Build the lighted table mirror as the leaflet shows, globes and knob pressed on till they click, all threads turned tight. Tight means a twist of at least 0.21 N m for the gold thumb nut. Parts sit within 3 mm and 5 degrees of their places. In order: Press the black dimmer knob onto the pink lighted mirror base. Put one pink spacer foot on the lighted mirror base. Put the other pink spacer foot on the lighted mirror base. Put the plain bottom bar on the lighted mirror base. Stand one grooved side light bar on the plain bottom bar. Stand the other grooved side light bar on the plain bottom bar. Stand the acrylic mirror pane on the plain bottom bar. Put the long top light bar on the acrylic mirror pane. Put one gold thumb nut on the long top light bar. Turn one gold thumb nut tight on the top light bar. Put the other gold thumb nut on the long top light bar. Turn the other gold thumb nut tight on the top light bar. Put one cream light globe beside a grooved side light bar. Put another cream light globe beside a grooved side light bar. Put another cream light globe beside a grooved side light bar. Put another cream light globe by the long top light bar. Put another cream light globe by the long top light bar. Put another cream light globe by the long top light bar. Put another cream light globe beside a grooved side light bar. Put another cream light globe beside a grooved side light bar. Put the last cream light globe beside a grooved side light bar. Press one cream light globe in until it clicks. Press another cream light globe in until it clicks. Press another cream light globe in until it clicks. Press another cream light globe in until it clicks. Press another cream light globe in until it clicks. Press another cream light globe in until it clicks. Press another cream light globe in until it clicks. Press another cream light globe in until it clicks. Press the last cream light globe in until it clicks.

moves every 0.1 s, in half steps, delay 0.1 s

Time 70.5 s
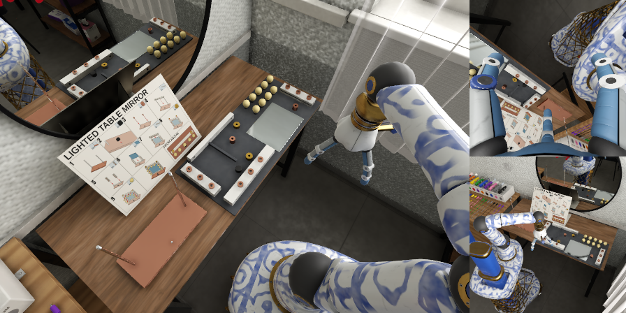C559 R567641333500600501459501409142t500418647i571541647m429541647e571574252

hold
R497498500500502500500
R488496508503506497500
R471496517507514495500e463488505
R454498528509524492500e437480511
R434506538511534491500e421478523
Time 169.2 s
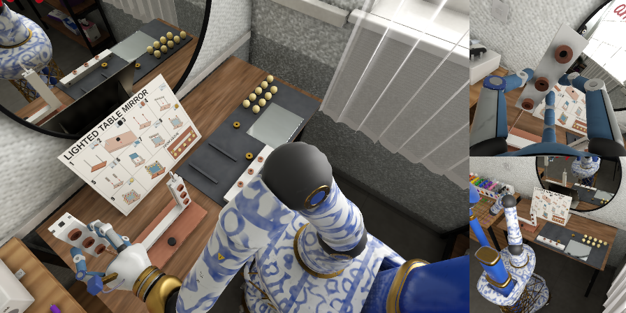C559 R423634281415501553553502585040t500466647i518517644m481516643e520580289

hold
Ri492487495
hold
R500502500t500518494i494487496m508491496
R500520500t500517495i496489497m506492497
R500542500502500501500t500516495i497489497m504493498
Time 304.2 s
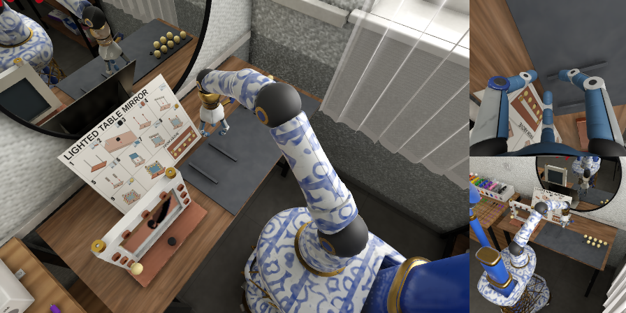C559 R480700403500600502512502401040t500472647i524514647m476514647e523602344

B500459500
B500452500
B500446499
B500443499
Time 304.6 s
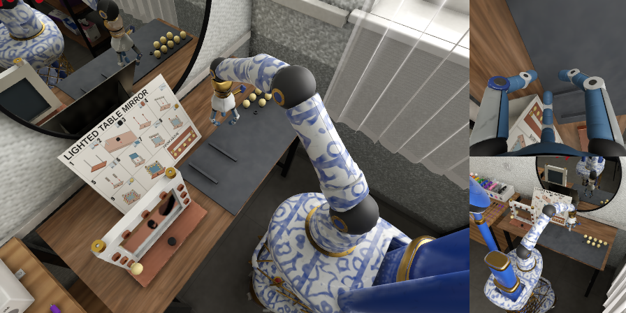C559 R490700416500600502512502401040t500472647i524514647m476514647e532602355

B500443500
B500445500
R498498499 B500450500
B499457500
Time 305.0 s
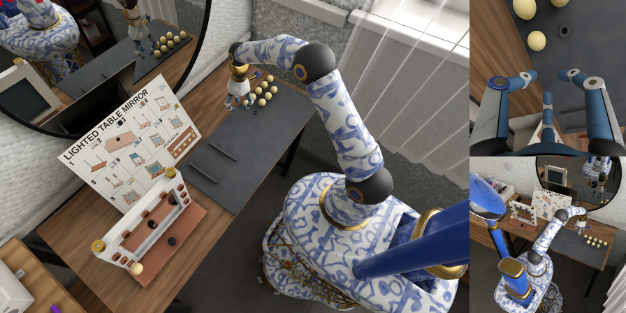C559 R505700435500600502511502401040t500472647i524514647m476514647e546602374

B500465500
B500475500
B500486500
hold
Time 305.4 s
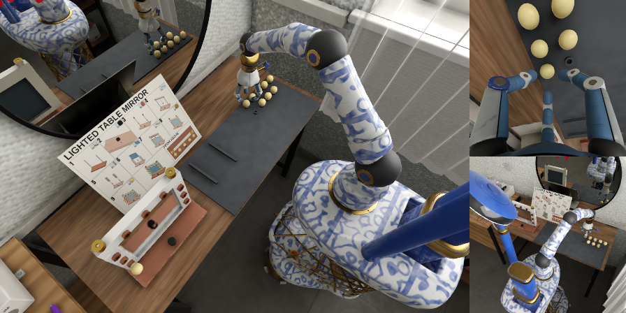C559 R513700446500600502511502401040t500472647i524514647m476514647e556602387

hold
hold
hold
hold
hold
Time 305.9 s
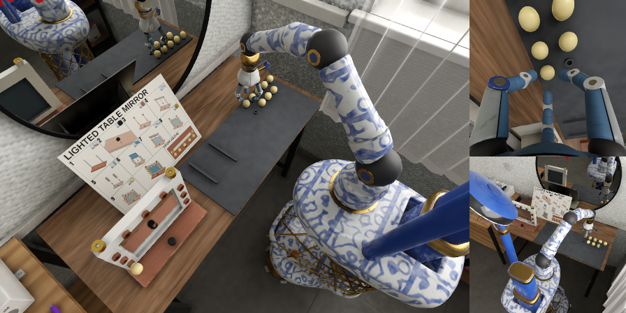C559 R513700446500600502511502401040t500472647i524514647m476514647e556602387

R498522499
R494544498
R496554499
R498544499
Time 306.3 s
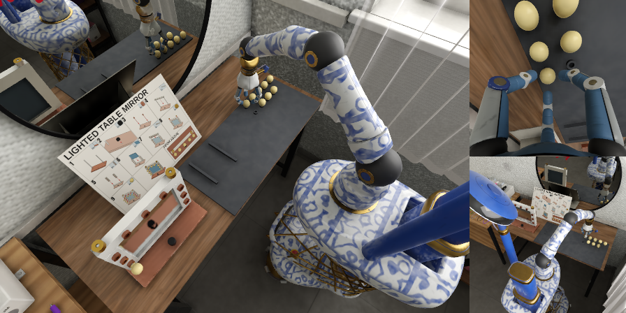C559 R512707446500600502512502401040t500472647i524514647m476514647e554605389

R501526498
hold
hold
Rt500503500i497498500m503498500
Rt500509500i495497500m505497500
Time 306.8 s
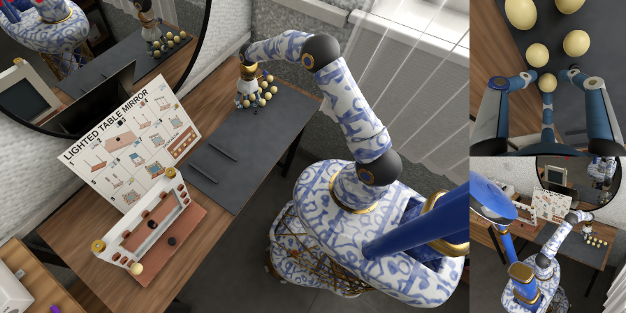C559 R512711446500600502512502401040t500472647i524514647m476514647e554607389

Rt500505500
Rt500505500i495497500m505497500
Rt500504500i495497500m505497500
Rt500505498i495497497m506497497
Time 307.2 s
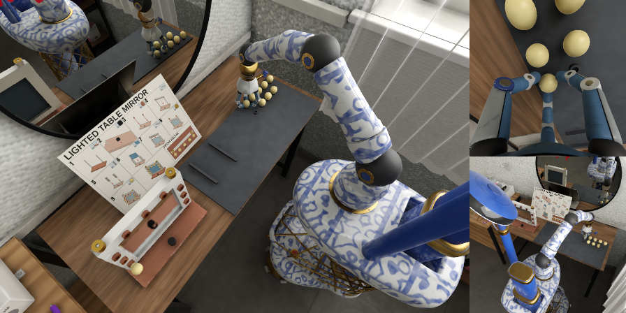C559 R512711446500600502512502401028t500478647i519511647m481511647e554607389

Rt500508496i490494494m510494494
Rt500511495i486492492m514492492
hold
Ri487493494m513493494
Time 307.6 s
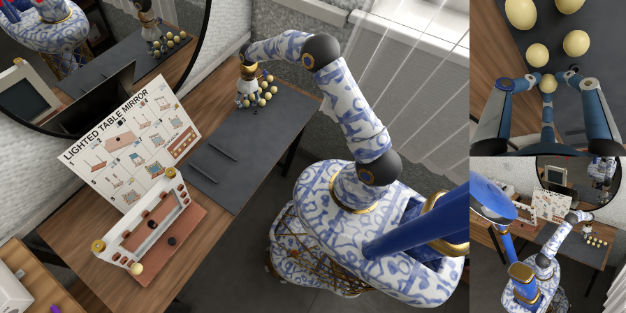C559 R512711446500600502512502401025t500480646i518511646m482510646e554607389

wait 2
R500488500
R498476499
R497462492500498497500
R491454476500496494500
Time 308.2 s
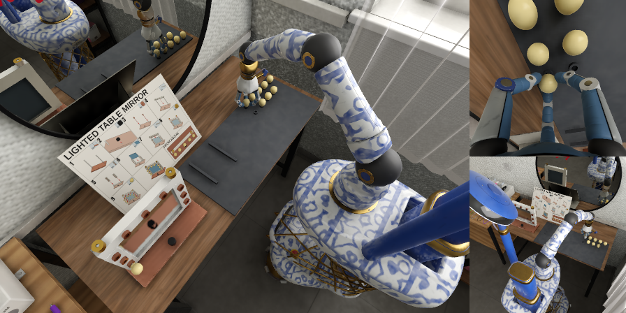C559 R512707445500600502512502401025t500480646i518511646m482510646e554605388

R481448443501488490500
R470448410500482484500
R467450386502476480500
R469454374503472476500
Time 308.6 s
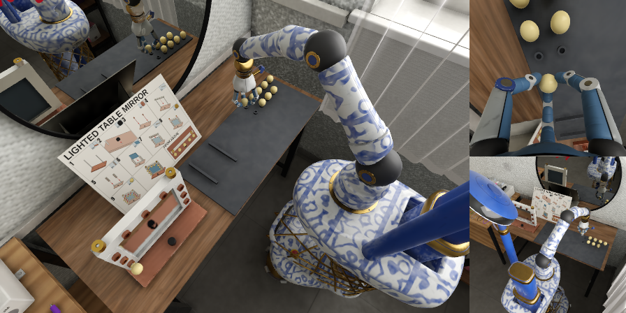C559 R508697432508600503521501402025t500480646i518511646m482510646e551596377

R476456367507470474500
R480458365510468474500
R483460362513464474500e484468406
R483462362518460473500e485476405
